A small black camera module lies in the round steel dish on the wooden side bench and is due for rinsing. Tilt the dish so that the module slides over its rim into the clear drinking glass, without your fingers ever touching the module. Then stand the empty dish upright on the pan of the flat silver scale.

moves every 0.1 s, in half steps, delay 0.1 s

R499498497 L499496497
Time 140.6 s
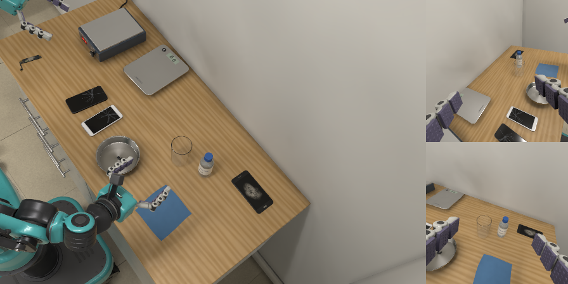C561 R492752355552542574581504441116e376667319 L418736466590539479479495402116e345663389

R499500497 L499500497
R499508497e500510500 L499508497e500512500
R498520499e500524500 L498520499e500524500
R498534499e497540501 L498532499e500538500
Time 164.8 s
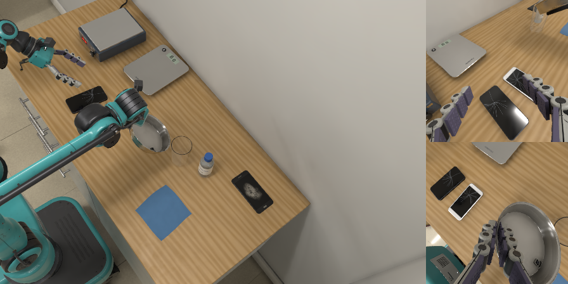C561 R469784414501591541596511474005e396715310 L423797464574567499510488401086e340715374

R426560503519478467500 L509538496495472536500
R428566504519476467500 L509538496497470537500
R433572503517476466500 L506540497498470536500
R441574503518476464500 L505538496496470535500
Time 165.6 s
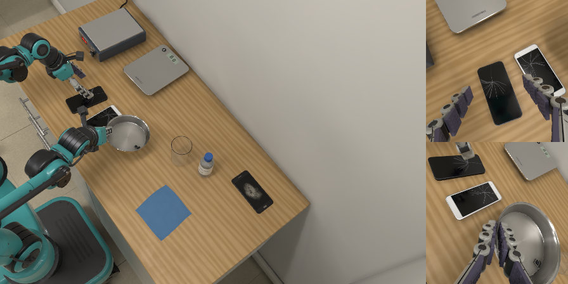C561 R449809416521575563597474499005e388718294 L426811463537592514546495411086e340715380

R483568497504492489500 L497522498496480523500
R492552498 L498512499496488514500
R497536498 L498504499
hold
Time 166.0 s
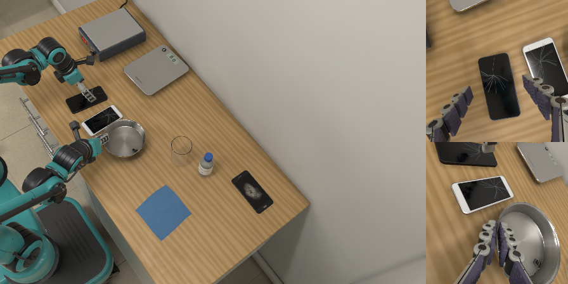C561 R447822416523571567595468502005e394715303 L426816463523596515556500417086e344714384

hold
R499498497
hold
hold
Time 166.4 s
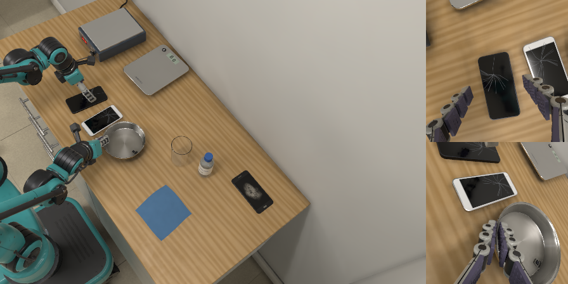C561 R446823416523571567595468502005e394715304 L426815463523596515556500417086e344714384

hold
hold
L499496497
L499494497
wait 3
L498520499
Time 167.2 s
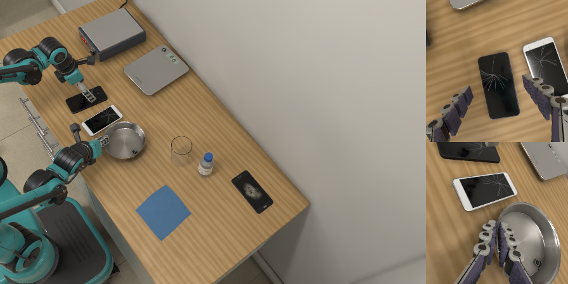C561 R446823416523571567595468502005e394715304 L426815463523596515556500417086e343714384

L498540499
L498556499
L498554499
L498542499
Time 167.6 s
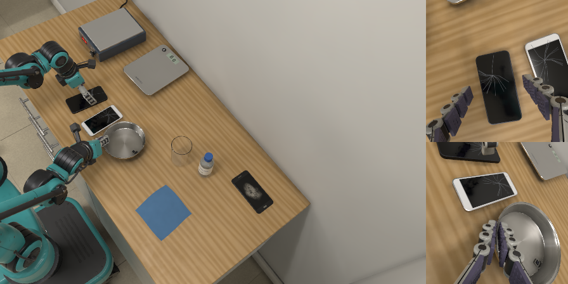C561 R446823416523571567595468502005e394715304 L426824463523596515556500417086e347714388

L498528499
hold
L499504497
hold
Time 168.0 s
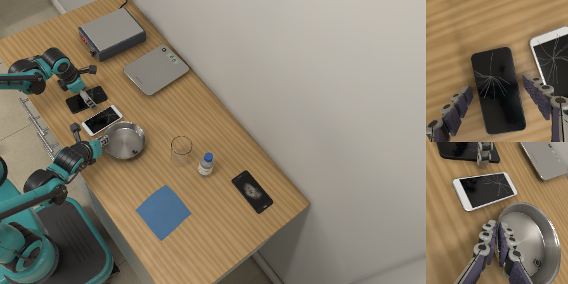C561 R446823416523571567595468502005e394715304 L426828463523596515556500417086e349715390

hold
hold
L498496499500500500460
L498496499500500500460
L498496499500500500460
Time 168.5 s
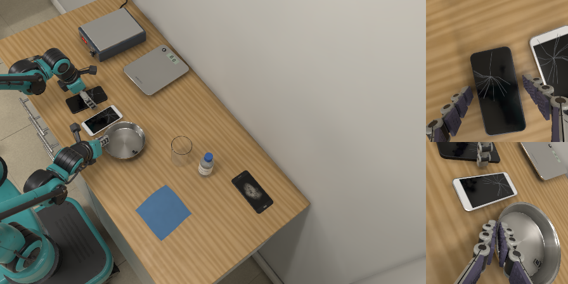C561 R446823416523571567595468502005e394715304 L426828463523596515556500417083e349715390

L498498499500500500460
L498498499502500501490
L499498497502500501490
L501494498500500500490
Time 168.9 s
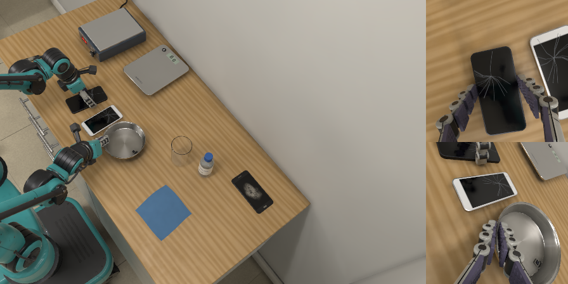C561 R446823416523571567595468502005e394715304 L426828463523596515556500417069e349715390

L501486498
L498472499
L498458499
L498450499
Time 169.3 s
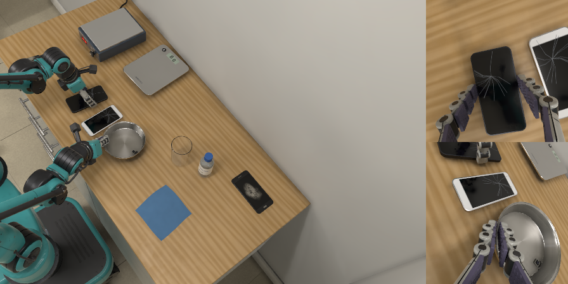C561 R446823416523571567595468502005e394715304 L426825463523596515556500417069e347714388

L499446497
L499454497
hold
hold
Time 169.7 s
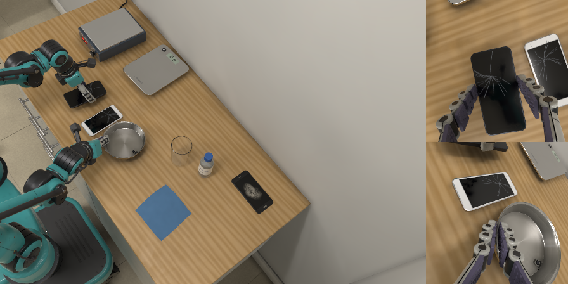C561 R446823416523571567595468502005e394715304 L426817463523596515556500417069e344714384

hold
L498496499
hold
L502492497502504501500
L508488493500512504500
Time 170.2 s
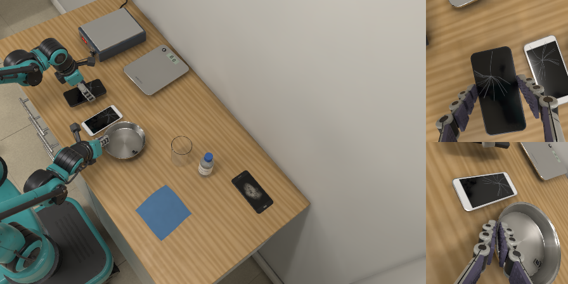C561 R446823416523571567595468502005e394715304 L426816463523596515555500416069e344714384

L519482488499522506500
L526476483498530511500
L535472476497536512500
L539468469496540514500
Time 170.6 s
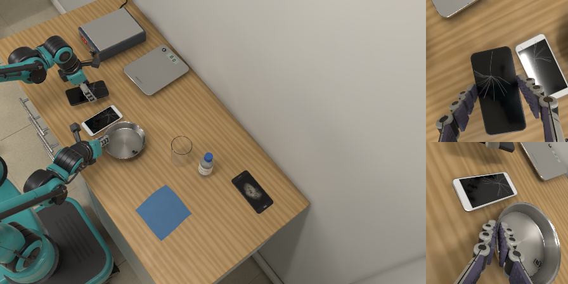C561 R446823416523571567595468502005e394715304 L430813460519598511541502409069e346714386

L542468467496542514500
L543468465496544514500
L544470463498544515500
L544470461498544515500
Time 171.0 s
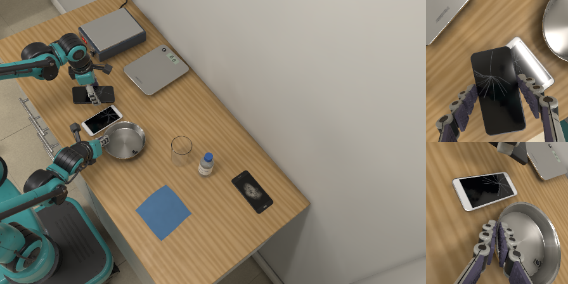C561 R447823416523571567595468502005e394715304 L439808454511599505512503401069e350715389

L545472459495542516500
L546472457495542516500
L546474457495544516500
L544476456496544514500
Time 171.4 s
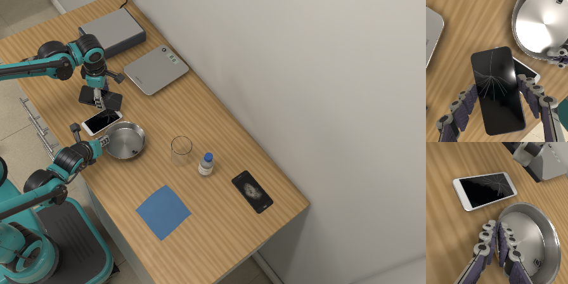C561 R447823416523571567595468502005e394715304 L446804447502600501488502401069e356715392

L541478457496544514500
L539480458496542514500
L539482458498542515500
L538484459498542515500
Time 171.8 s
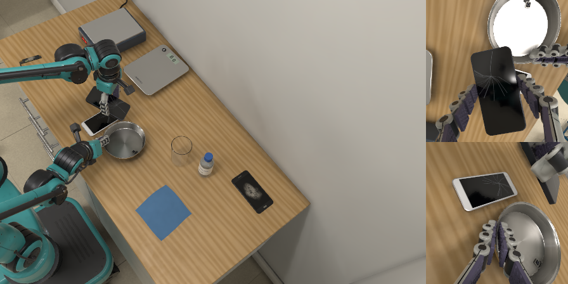C561 R447823416523571567595468502005e394715304 L454801440493600500462498408069e364717394

L536486458495544516500
L534488462495544516500
L531492463495544516500
L530494464498542515500
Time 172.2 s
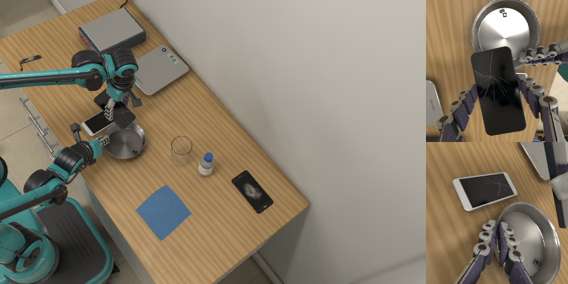C561 R447823416523571567595468502005e394715304 L461799432482598502436490424069e372719395

L527496465498542515500
L524498467496542514500
L522500471495544516500
L521502473496544514500
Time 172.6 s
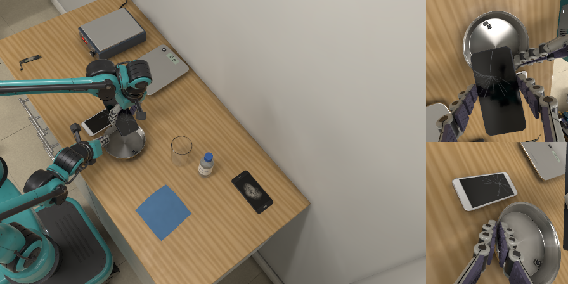C561 R447823416523571567595468502005e394715304 L465799427474596506420482443069e379722395

L518504473498544515500
L514508476498542515500
L513510478497542517500
L511512481497542517500
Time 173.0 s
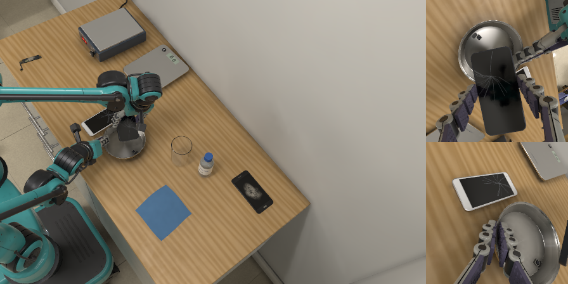C561 R447823416523571567595468502005e394715304 L468801423467594512410472467069e385725394

L511520481496538514500
L509534480498530511500
L507544481499518506500
L504544486
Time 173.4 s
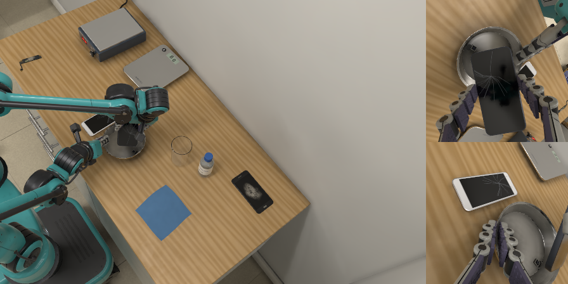C561 R447823416522571567595468503005e394715304 L470808419463591518407466483069e390727392

L500532493
L499516497
hold
hold
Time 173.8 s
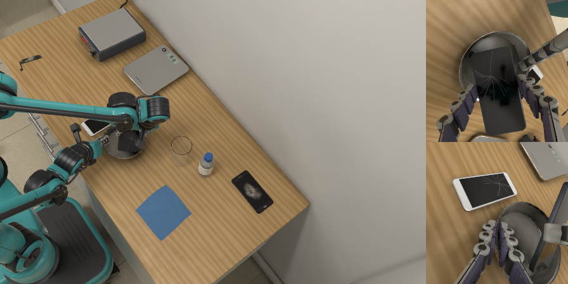C561 R447823416522571567595468502005e394715304 L470812419463591517407466483069e392728392

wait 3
L497496501
hold
hold
L496500495505496499500
L495504493511490497500
L495508493511490497500
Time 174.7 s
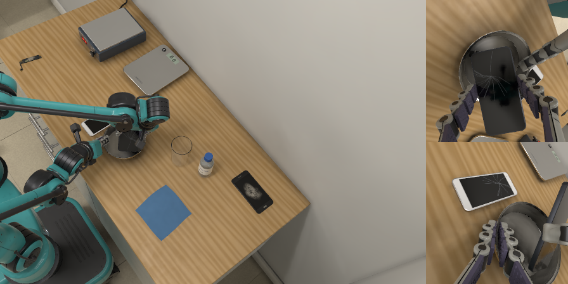C561 R447823416523571567595468502005e394715304 L470813418464591519408468479069e391728392

L498508496
L498508499502498501500
L497506501
L496504502
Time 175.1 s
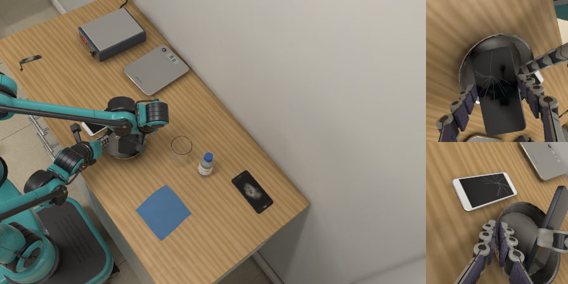C561 R447823416522571567595468502005e394715304 L470814418463591520408468477069e392728392

L493502505
L492500507
L491500508
L491498508
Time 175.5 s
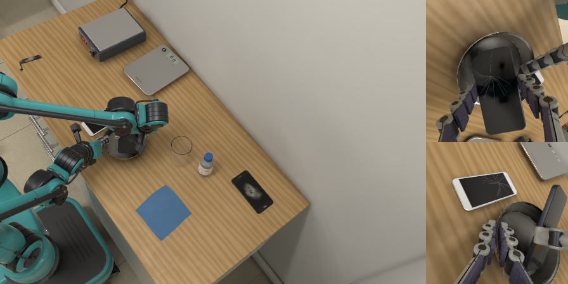C561 R447823416522571567595468502005e394715304 L469815419463591520408468477069e391728392

L489498507
L488498509
L490496510
L492490507
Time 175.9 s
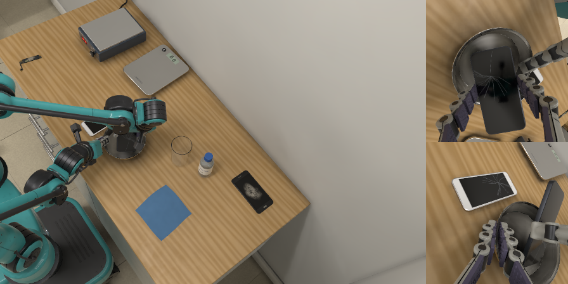C561 R447823416522571567595468502005e394715304 L468815420463591520408468477069e390727392

L495484504
L497474501
L497470501
L496476500
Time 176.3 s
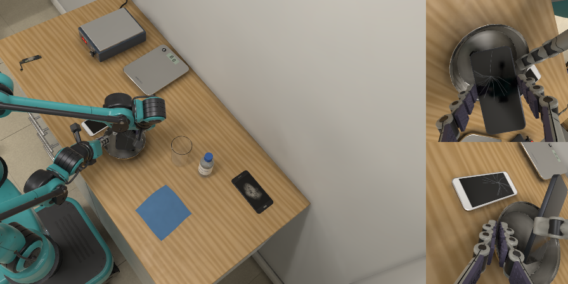C561 R447823416523571567595468502005e394715304 L467812421463591520408468477069e389727392

hold
L498494499
hold
hold
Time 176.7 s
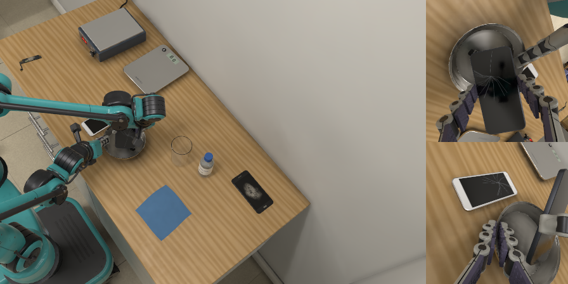C561 R447823416523571567595468502005e394715304 L467810421463591520408468477069e389726392

hold
L496474502
L494454506501498498500
L493446512501488494500
L489454515502476489500
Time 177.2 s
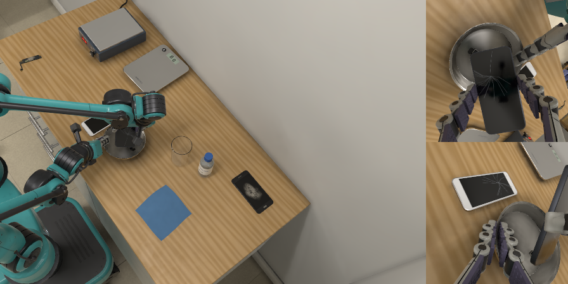C561 R447823416523571567595468502005e394715304 L467806422464591520408468476069e387725392

L486466520503466488500
L483474520502462485500
L482480522502460485500
L479484525503458483500
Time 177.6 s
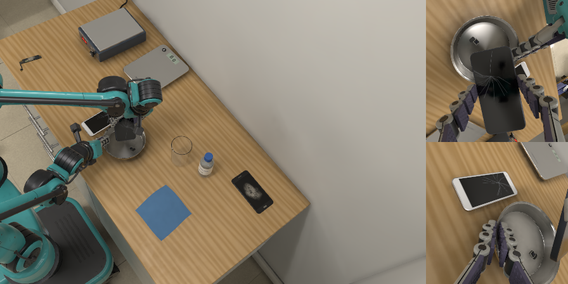C561 R447823416523571567595468502005e394715304 L465800425467594514413476457069e382723394

L477488528503458483500
L473492531503460483500
L469494533503460483500
R498496499 L467498536503460483500
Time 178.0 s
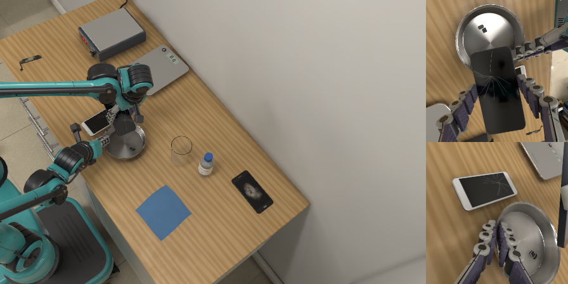C561 R447823416523571567595468502005e394715304 L461799430475596508425485436069e375720395

L463500539504458486500
L461502540504458486500
L459506539503460483500
L458508540503460483500
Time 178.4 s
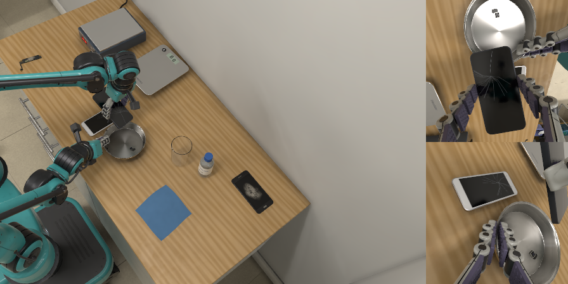C561 R447823416523571567595468502005e394715304 L454800438484599503445494417069e368718395

L457512542503460483500
L455514541504460486500
L454518540504458486500
L454518540505458484500
